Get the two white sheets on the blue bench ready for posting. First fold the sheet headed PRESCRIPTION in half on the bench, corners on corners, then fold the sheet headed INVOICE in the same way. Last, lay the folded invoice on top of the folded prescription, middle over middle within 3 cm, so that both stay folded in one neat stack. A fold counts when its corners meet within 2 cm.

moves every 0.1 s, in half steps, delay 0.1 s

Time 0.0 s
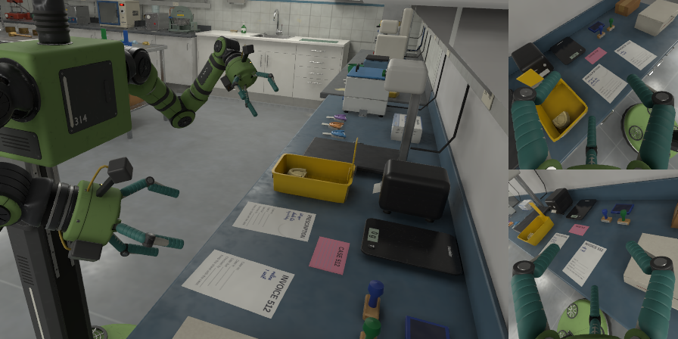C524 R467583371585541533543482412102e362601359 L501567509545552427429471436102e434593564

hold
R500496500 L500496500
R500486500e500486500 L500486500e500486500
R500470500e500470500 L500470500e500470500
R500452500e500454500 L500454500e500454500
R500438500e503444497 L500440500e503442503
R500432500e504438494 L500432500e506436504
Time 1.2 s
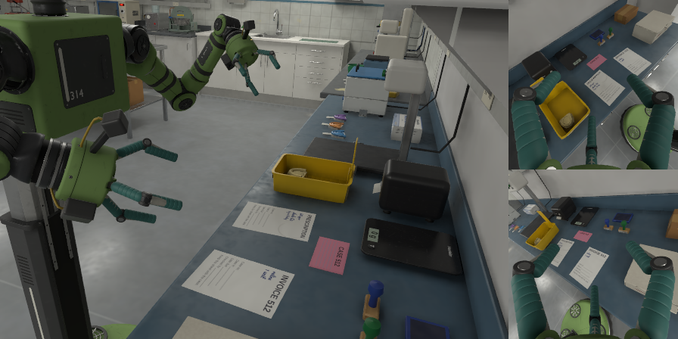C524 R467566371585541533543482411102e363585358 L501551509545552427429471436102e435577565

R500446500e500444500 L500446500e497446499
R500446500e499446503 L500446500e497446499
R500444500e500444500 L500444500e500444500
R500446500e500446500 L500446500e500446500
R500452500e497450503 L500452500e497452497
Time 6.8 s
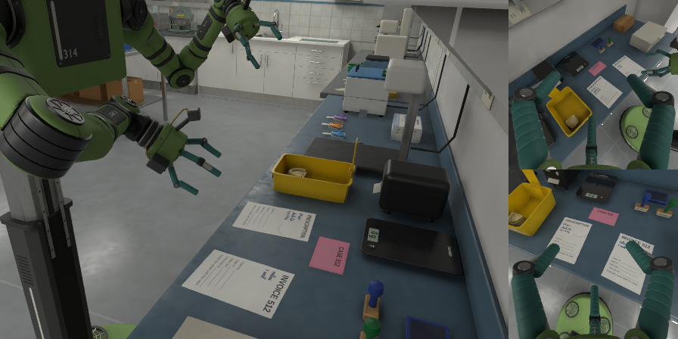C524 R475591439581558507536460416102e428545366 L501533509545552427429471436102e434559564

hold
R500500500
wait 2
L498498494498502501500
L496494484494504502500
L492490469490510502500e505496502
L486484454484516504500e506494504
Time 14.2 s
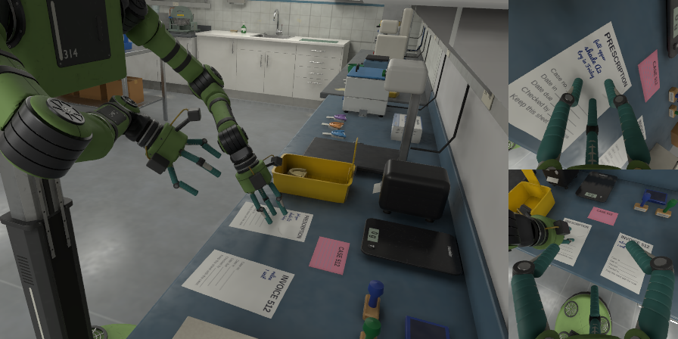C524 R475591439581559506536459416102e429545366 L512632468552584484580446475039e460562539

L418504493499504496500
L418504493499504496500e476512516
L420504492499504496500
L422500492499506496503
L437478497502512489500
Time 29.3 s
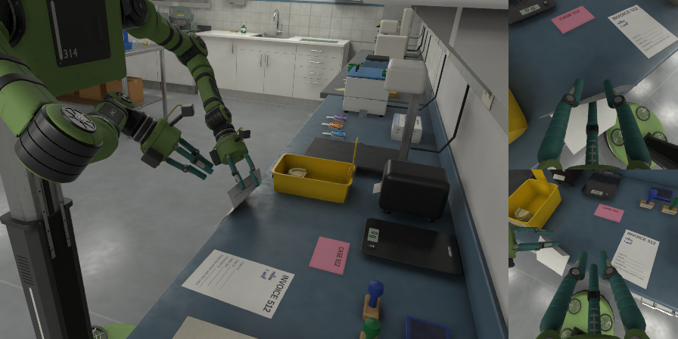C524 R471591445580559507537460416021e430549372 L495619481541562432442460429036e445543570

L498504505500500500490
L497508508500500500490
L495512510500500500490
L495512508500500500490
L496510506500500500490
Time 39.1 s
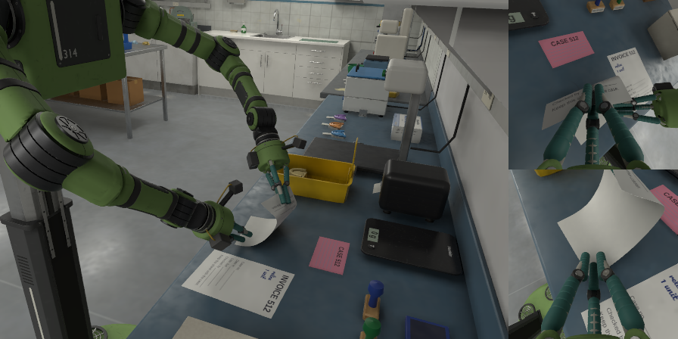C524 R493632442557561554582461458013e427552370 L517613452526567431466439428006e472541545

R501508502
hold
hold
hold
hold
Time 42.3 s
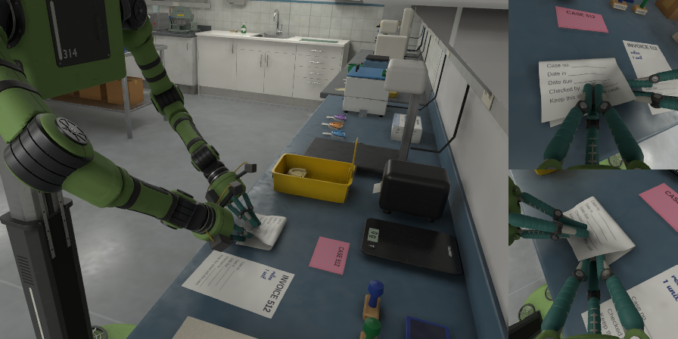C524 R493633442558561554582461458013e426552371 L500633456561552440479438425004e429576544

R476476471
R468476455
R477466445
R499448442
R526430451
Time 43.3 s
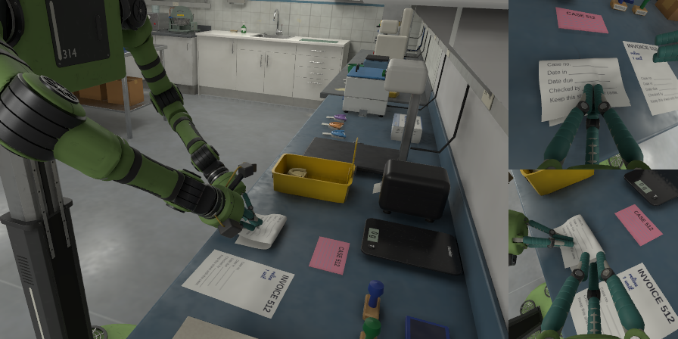C524 R501616434557561555582461459014e430537362 L500633456562552441479438424004e429577544

R585532602
R565552597
R541566572
R525572542
R511566517
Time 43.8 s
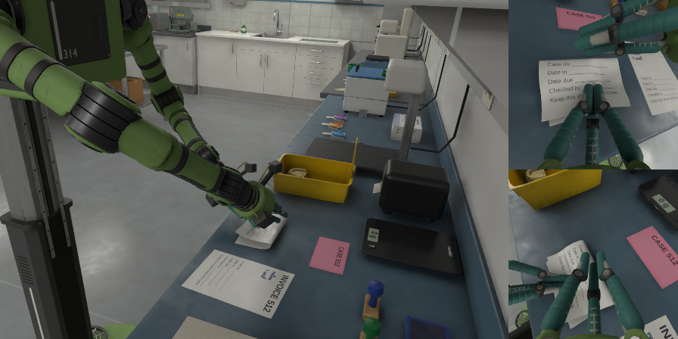C524 R515624452555562556584461462014e440544386 L500633456561552440479438425004e429577544

R505554502
R500536500
R500516500
R503484507
R508460521
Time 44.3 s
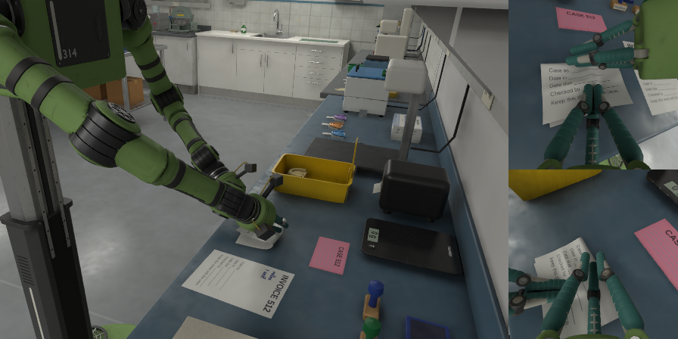C524 R516632454555562556583460461013e437554395 L500633456562552440479438424004e429576544

R516454541
R520470559
R519504555
R515530539
R507542519
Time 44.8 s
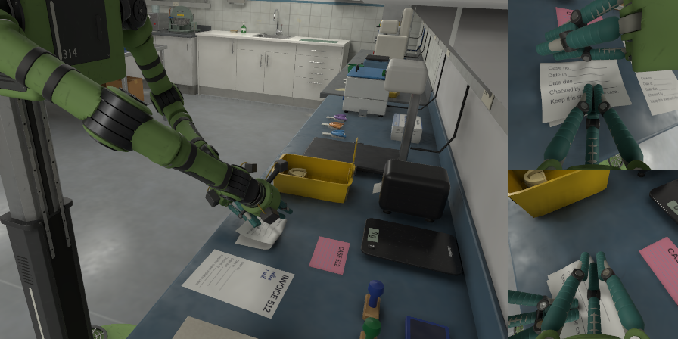C524 R519627462555562556583461461014e441548399 L500633456561552440479438425004e429576544

R502538506
R500526500
R501512497
R499482485
R496456472
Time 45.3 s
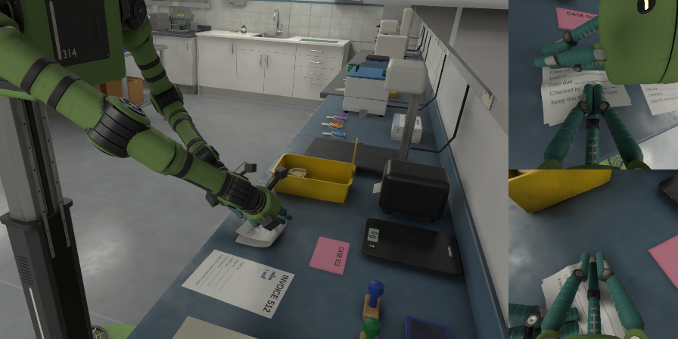C524 R519632464555562556583461461013e438555408 L500633456562552441479438424004e429576544

R487446439
R471458404
R466490391
R473524403
R483546434
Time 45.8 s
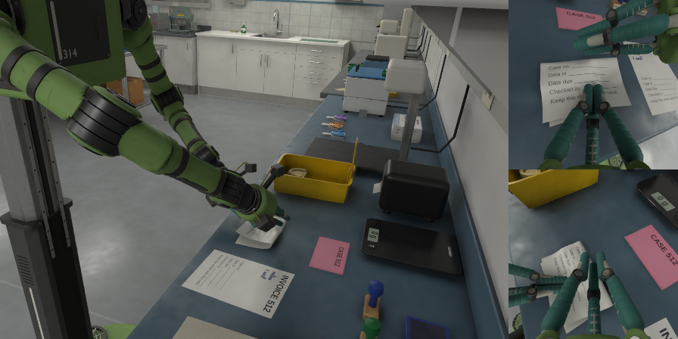C524 R516625449556562555583460461014e440546388 L500633456561552440479438424004e429576544

R490552463
R496538484
R498524494
hold
hold
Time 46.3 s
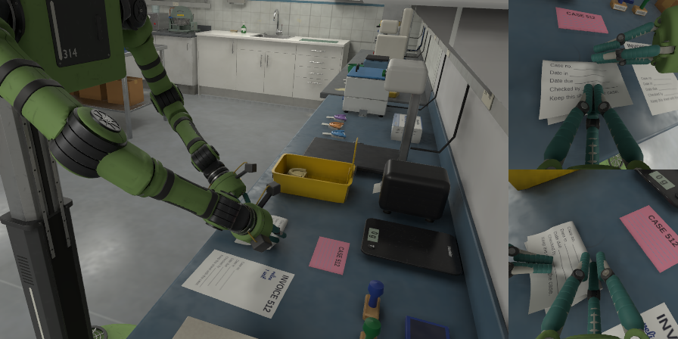C524 R514632443555562556583461461013e434554385 L500633456561552440479438425004e429576544

hold
hold
hold
hold
R504476509500508500500
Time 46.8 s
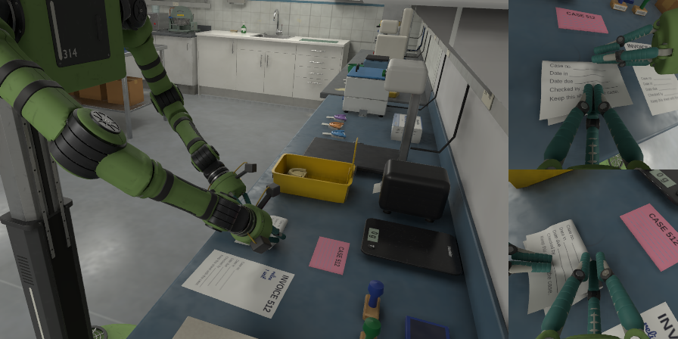C524 R514633442555562556583461461012e434554385 L500633456561552440479438425004e429577544

R505458524500514500500
R514452548500516500500
R522468573501512502500
R533484592
R537496597
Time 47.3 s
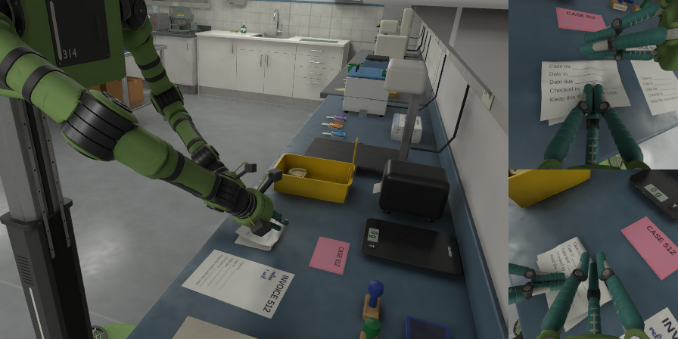C524 R516626451559562552580461455014e439547386 L500633456562552441479438424004e429576544

R533514580
R522532556
R513540529
R504538511
R501528502
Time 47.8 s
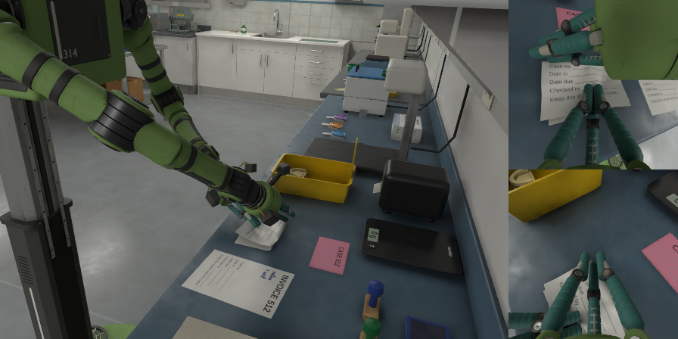C524 R521630464559562552580461454013e440551405 L500633456561552440479438425004e429577544

R499512498
R498482488
R492458473
R480454441
R464468411
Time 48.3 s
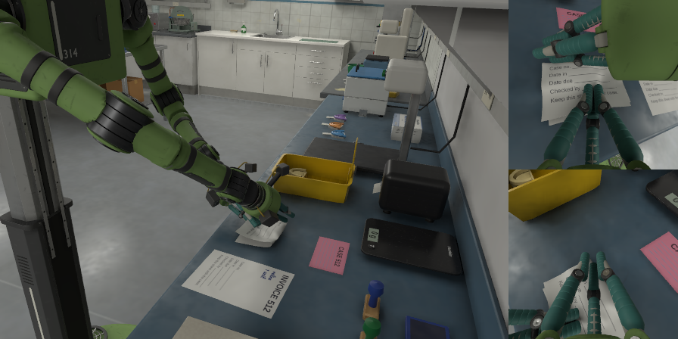C524 R521628462560562551580461454014e440551404 L500633456561552440479438425004e429577544

R455484393
R456496391
R464516413
R476536438
R486544469
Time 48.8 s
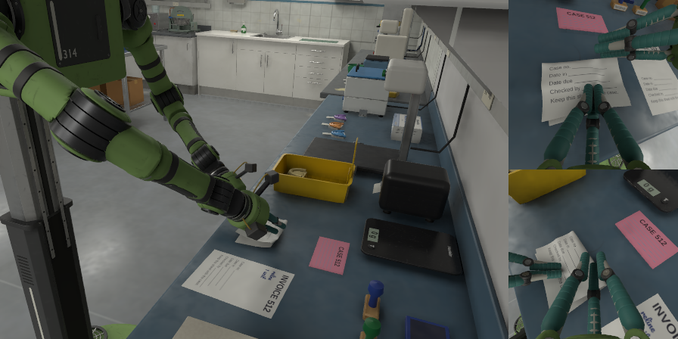C524 R513627442560562551580461454014e438545381 L500633456562552441479438424004e429576544

R494542485
hold
R500512500
R505484507
R510462520
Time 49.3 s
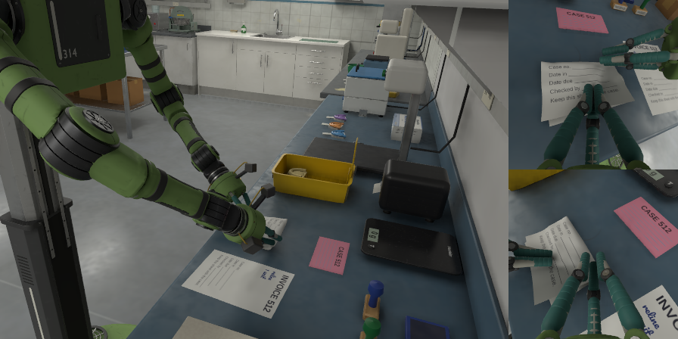C524 R511632440559562552580461454013e433552380 L500633456562552440479438424004e429576544

R519458544
R524474562
R522504558
R518526542
R509538522
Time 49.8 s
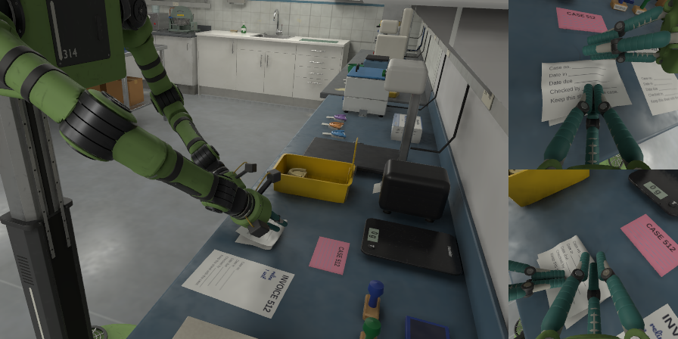C524 R515627449559562551580461454014e438547385 L500633456562552440479438424004e429576544

R504534509 L500502500500500500516
R501522502 L501492497
L502482495500500500521
L502482495
R502506499 L497482497
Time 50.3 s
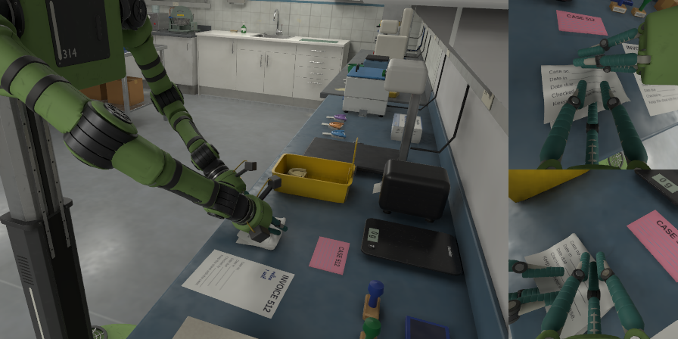C524 R515632451560562552580461454013e437553391 L500631456562552440479438425025e429576544

L479486508
L455490517500500500505
L443484524501500502500
L442472527501500504504
L457450523502500506500
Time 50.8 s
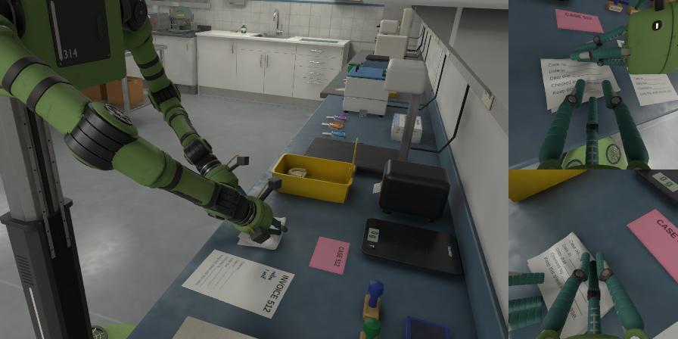C524 R516633451560562551580461454012e436553391 L494628458561552441480438424034e426575548

L471438520504500509500
L485448510
L493470505
hold
L500496500
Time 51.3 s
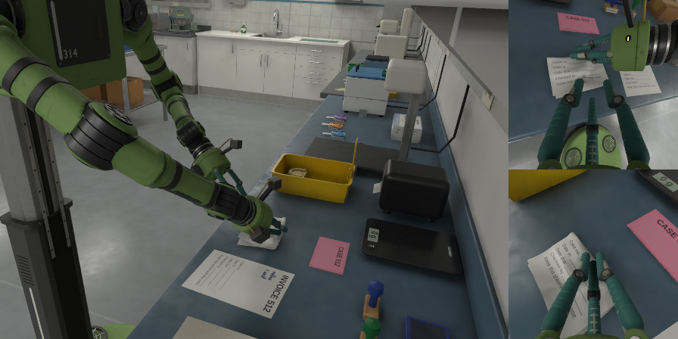C524 R516633451560562551580461454012e436553391 L489619461559556442482438423036e427569556

hold
hold
R499468496 L500486500497492514500
R496440491500502500500 L500474500493486526497
R490426480505514502500 L500460500491480538500
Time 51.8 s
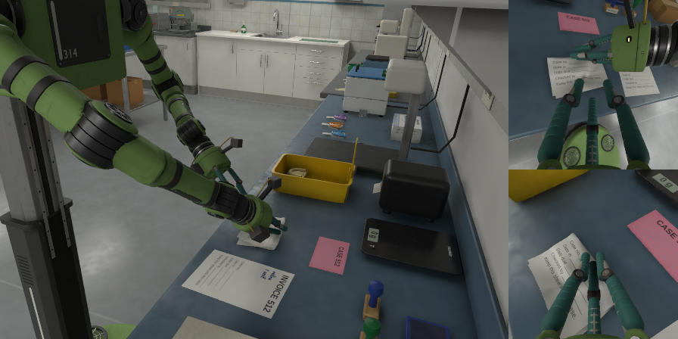C524 R515631451559562552580461454013e437553391 L489618461558557442486437424036e427569556

R481438473509526507504 L500460500491478542496
R473460470515536511500 L500458496489476543500
R473478470516540513500 L506460493489476543500
R471492468516542513500 L512462487489476543500
R471496470516544513503 L518464480491476542496
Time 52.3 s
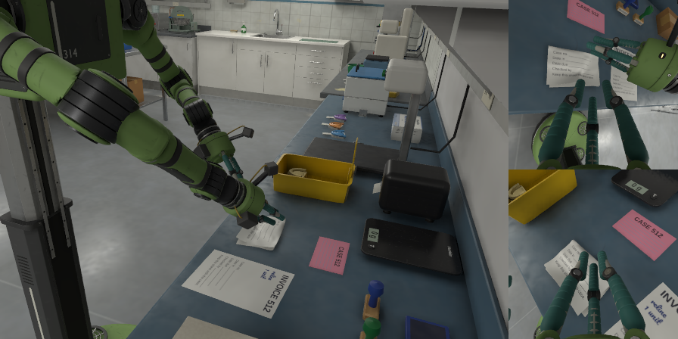C524 R512620445566561544571469437018e441539381 L489610461549568446517432429032e434566557

R471498468516544513500 L524466474491476542500
R473496468518544512500 L527468470491476542500
R473496468517544511500 L533470468491476542500
R471496470518544512504 L533470468489476543497
R471498470516544513500 L534470466489476543500
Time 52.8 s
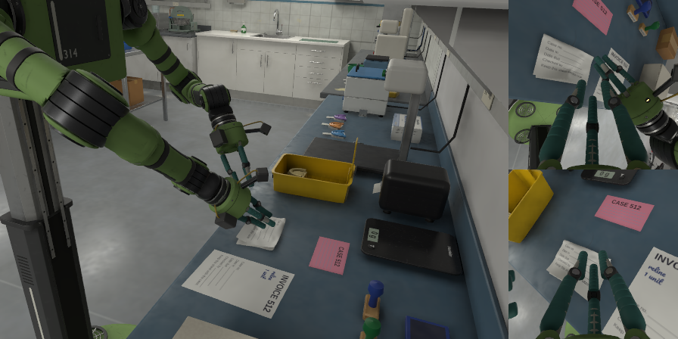C524 R506620439572563530550483415023e439538376 L494603455536577448548437439025e444567549

R473498470516544513500 L535470467489476543500
R475498469516544513500 L534470466491478542500
R477498468517546511503 L534468466491476542497
R479498467518546512500 L534468466491476542500
R480500465518546512500 L534468466489476543500
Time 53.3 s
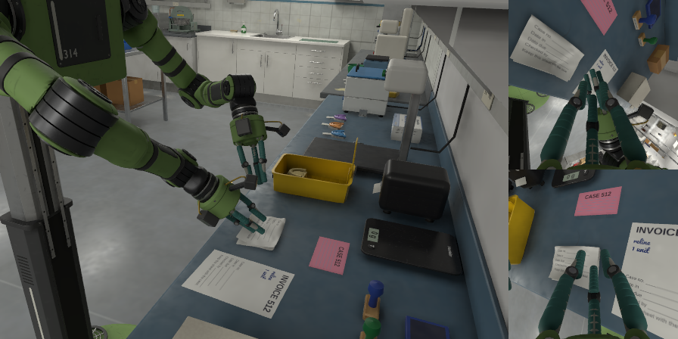C524 R501619433573567515522497402028e436540373 L501597449521582447574451454022e453568538

R483498466518544512500 L534468466489476543500e536496437
R484500465516544513504 L532470466490478540500
R486500465516544513500 L523478476494484528500
R488500464515544511500
R490498463517544511500 L505496496
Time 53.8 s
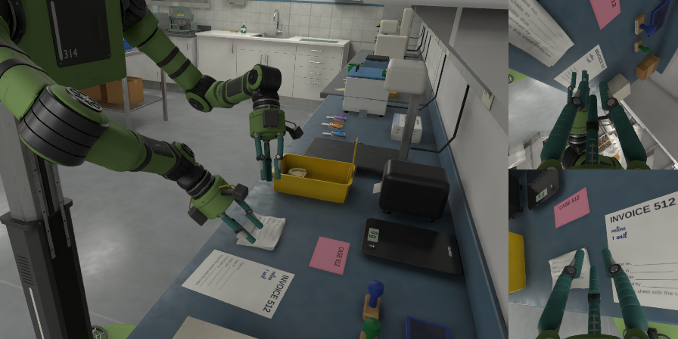C524 R497619425569573501490510401032e433542370 L508591442507582443590470469022e460567526

R490498463517544511503
R490498463518544512500
R492500462516544513500 L500500500500500500500
R491500461516544513500
R493500460516544513503
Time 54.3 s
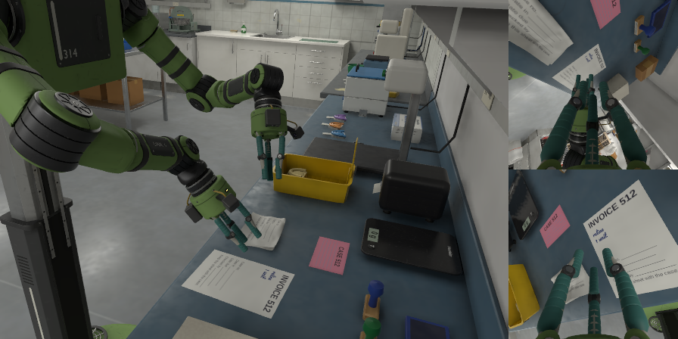C524 R496619418561579489460519410035e431544368 L508591442507582443591471469022e461567525

R492500462518546512500
R492500462518546512500
R490500463518544512500
R493500464515542511500
R494500474512530508500
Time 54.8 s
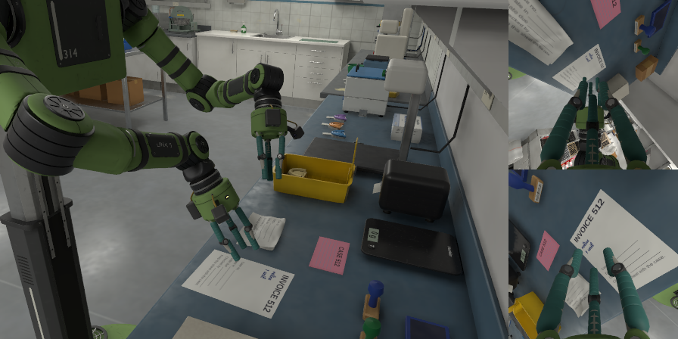C524 R494619410549585482433524430038e429544367 L508591442507582443591471469022e461567525

R497500486506518504503
hold
hold
hold
hold
hold
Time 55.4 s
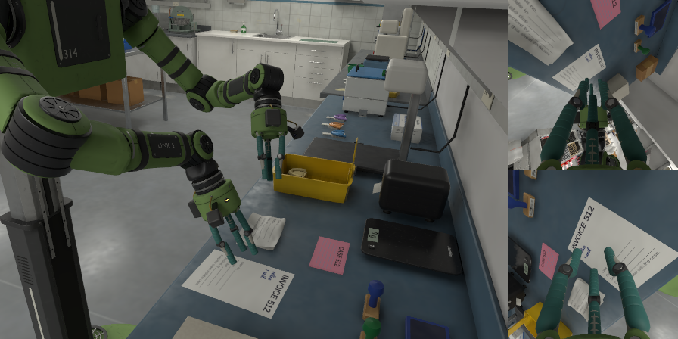C524 R493618408544587480425524439041e429545366 L508591442507582443591471469022e461567525

R502528499499500498500
R502552499498500494500
R501570497495500493500
R502568499497500493500
R500556500498500494500
R500542500
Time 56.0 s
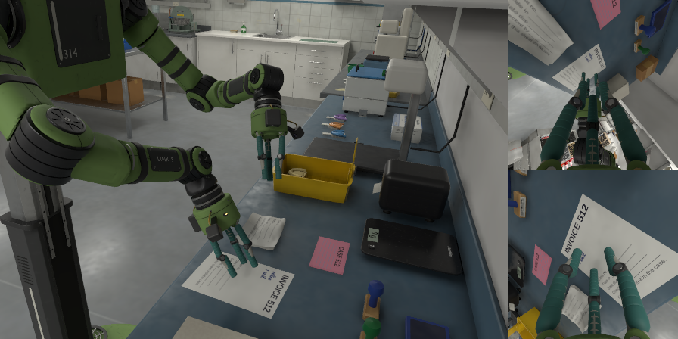C524 R494628407547586479426526438041e428550369 L508591442507582443591471469022e461567525

R500524500
R496512501
R479506506499498498500
R458506514499496498500
R441506520499494498500
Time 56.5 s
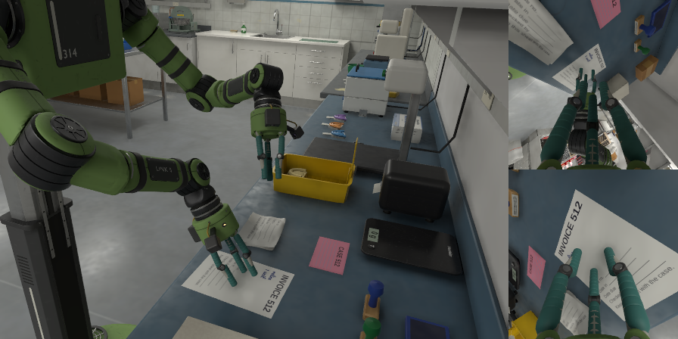C524 R493632408549585478426527438041e427552371 L508591442507582443591471469022e461567525

R432506524499494498500
R428506524499494496500
R428506524497494497500e479512489
R430506523497494497500
R432502524497492497500
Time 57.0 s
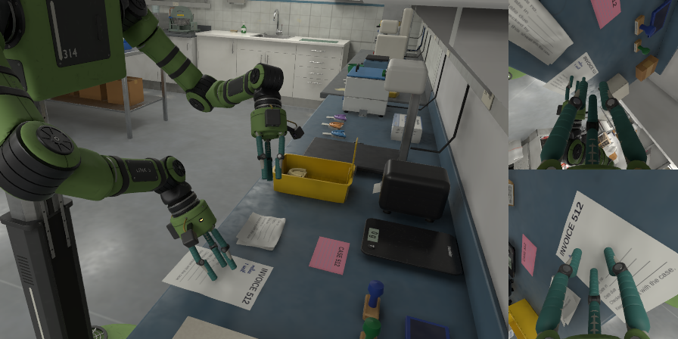C524 R481632412553583480430528435041e422555368 L508591442507582443591471469022e461567525

R443480520489488494500
R456458513480482488505
R468450506470478484500
R469460503466474483505 L500500500
R467472502463474482500
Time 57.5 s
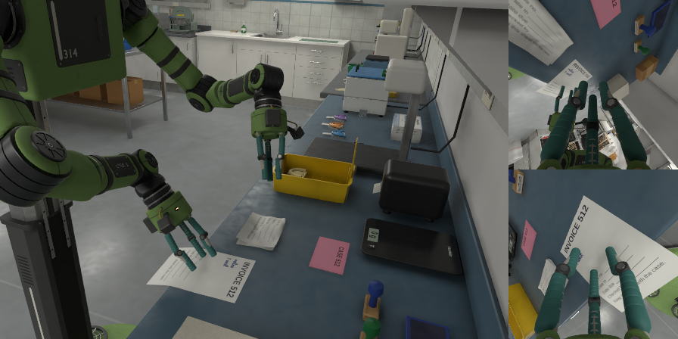C524 R471627415559577478438526426046e420556366 L508591442507582443591471469022e461567525

R464480501460474481503
R461484500460476481500
R460488502460476481503e493524520
R461490504460476481500e477536518
R458492508460478481500e462546517
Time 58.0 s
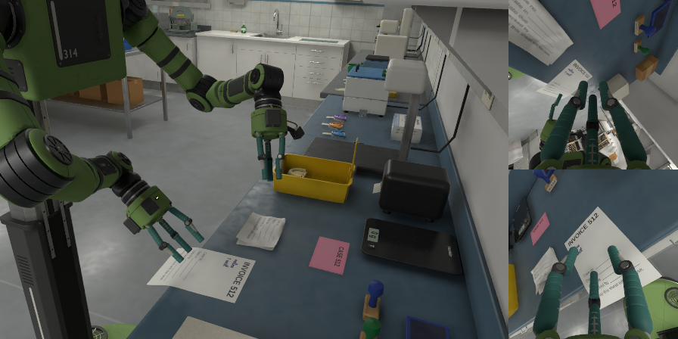C524 R464623416573562471455511411054e420558369 L508591442507582443591471469022e461567525

R458494512459480482500e450554519
R454498515457480482504e444556526
R450502521457482482500e439558532
R450504526455484483500e437558537
R447506529455486483503e435556542
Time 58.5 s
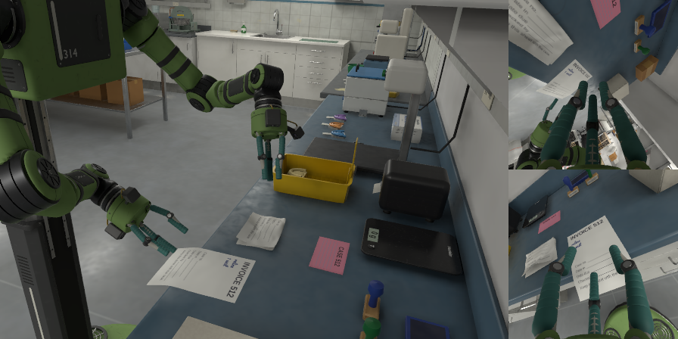C524 R455622418584543468469489405058e411568373 L508591442507582443591471469022e461567525

R449510530455486483505e434552545
R451522529455488483500e431550548
R455536528454488481500e427548556
R464562524459492482500e422548571
R473582519463494482500e422544586
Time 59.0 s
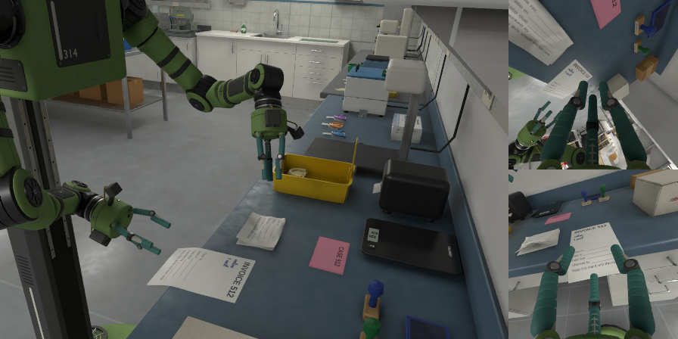C524 R445625424591521466475463410063e397579382 L508591442507582443591471469022e461567525

R484570513473496487500e441532574
R490544506
hold
hold
hold
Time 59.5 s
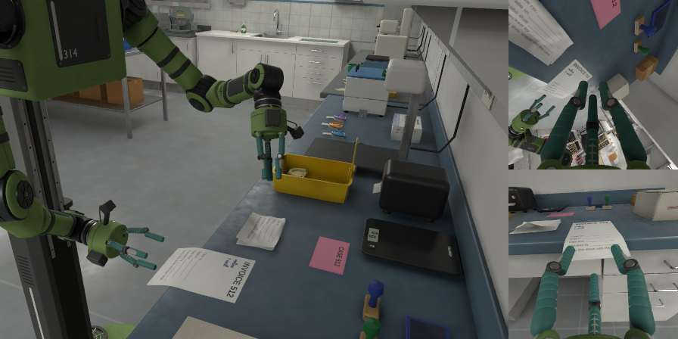C524 R441636426594506466473450417063e386585395 L508591442507582443591471469022e461567525

hold
R521500492500498500497e501498491
R541500484500496500493e504496483
R559498475e510492477
R565500473500494500496e520490475
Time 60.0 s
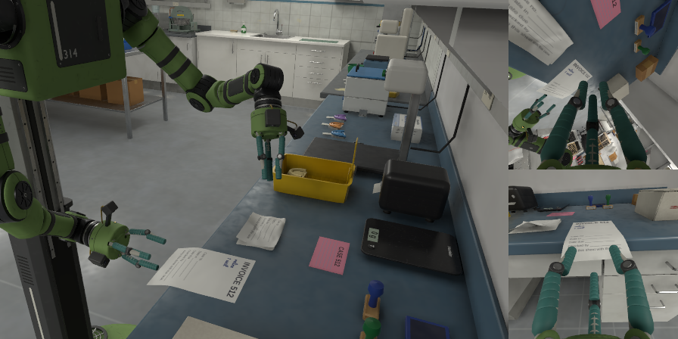C524 R444636425594507467474450417056e386585394 L508591442507582443591471469022e461567525

R565498473
R561500474500494500473
R542500482
R520502490501498502467
hold
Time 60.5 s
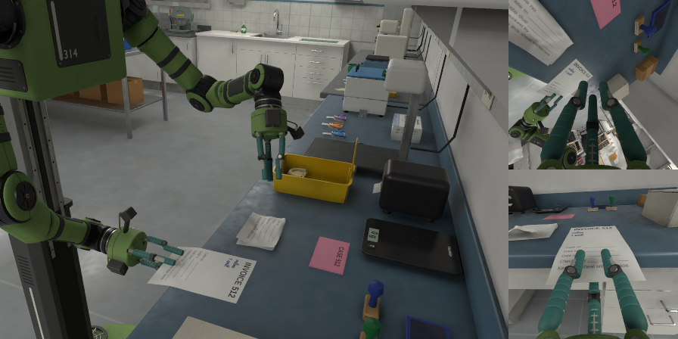C524 R456636420595507470477450416024e391583390 L508591442507582443591471469022e461567525

R500502500
R500502500500500500500
R502496499501500502500
R504472500503500514500
R509444496508500527500
